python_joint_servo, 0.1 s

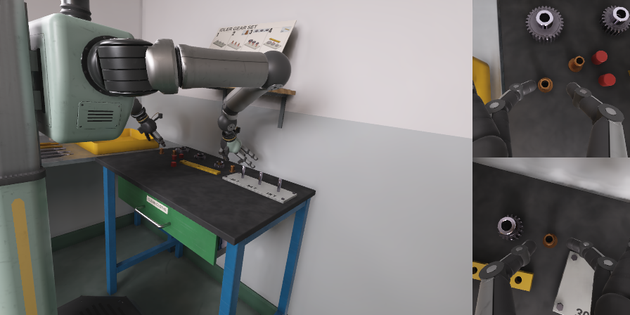R joints 100 31 -118 103 -41 -23 -135, 650 -77 853, 55 22 -80, 37 -93 0, 42, tips 0 -31 145, 23 103 129, 0 29 146, -23 103 129. L joints 107 79 -124 124 -40 -24 -158, 542 345 854, 59 -11 -80, -20 -98 -1, 42, tips 0 31 145, 23 -103 129, 0 -29 146, -23 -102 130. Torso joints 664. Base. Camera -204 -759 1153, 76 59 -25, 63 -77 11
right.servo_j([1.752, 0.539, -2.053, 1.795, -0.713, -0.407, -2.364])
right.gripper.move(0.042)
right.move_thumb(0.000, -0.031, 0.145)
right.move_index(0.023, 0.103, 0.129)
right.move_middle(0.000, 0.029, 0.146)
right.move_ring(-0.023, 0.103, 0.129)
left.servo_j([1.872, 1.379, -2.172, 2.158, -0.690, -0.423, -2.764])
left.gripper.move(0.042)
left.move_thumb(0.000, 0.031, 0.145)
left.move_index(0.023, -0.103, 0.129)
left.move_middle(0.000, -0.029, 0.146)
left.move_ring(-0.023, -0.102, 0.130)
torso.move(0.664)
base.move(0.000, 0.000, 0.000)

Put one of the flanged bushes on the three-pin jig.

right.servo_j([1.752, 0.537, -2.052, 1.793, -0.714, -0.406, -2.363])
right.move_middle(0.000, 0.028, 0.147)
left.servo_j([1.872, 1.377, -2.172, 2.160, -0.694, -0.430, -2.752])
left.move_ring(-0.023, -0.103, 0.128)
